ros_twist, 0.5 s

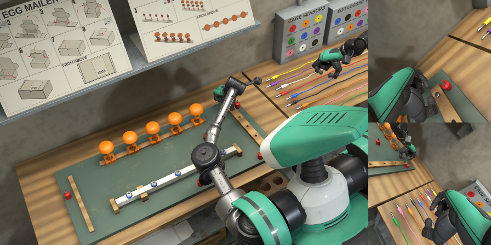R 496 -420 182, 1 1 -100, 93 38 1, 10, tips 17 30 106, 18 65 108, 6 44 74, -10 40 66, -21 39 60. L 695 -104 49, 0 1 -100, -98 20 0, 10, tips 17 -29 106, 18 -65 108, 6 -44 74, -10 -40 66, -22 -39 59. Base. Camera -400 635 1306, 63 -31 -71, -51 -86 -9

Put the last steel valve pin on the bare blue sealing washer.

right_twist: {linear: {x: 0.000, y: 0.000, z: 0.000}, angular: {x: 0.00, y: 0.00, z: 0.00}}
right_gripper: {position: 0.010}
right_thumb: {thumb_x: 0.000, thumb_y: 0.000, thumb_z: 0.000}
right_index: {index_x: 0.000, index_y: 0.000, index_z: 0.000}
right_middle: {middle_x: 0.000, middle_y: 0.000, middle_z: 0.000}
right_ring: {ring_x: 0.000, ring_y: 0.000, ring_z: 0.000}
right_little: {little_x: 0.000, little_y: 0.000, little_z: 0.000}
left_twist: {linear: {x: -0.012, y: -0.014, z: -0.035}, angular: {x: 0.00, y: 0.00, z: 0.00}}
left_gripper: {position: 0.008}
left_thumb: {thumb_x: 0.000, thumb_y: -0.001, thumb_z: 0.001}
left_index: {index_x: 0.000, index_y: 0.000, index_z: 0.001}
left_middle: {middle_x: 0.000, middle_y: 0.001, middle_z: 0.001}
left_ring: {ring_x: 0.000, ring_y: 0.000, ring_z: 0.000}
left_little: {little_x: 0.000, little_y: 0.000, little_z: 0.000}
cmd_vel: {linear: {x: 0.000, y: 0.000}, angular: {z: 0.000}}
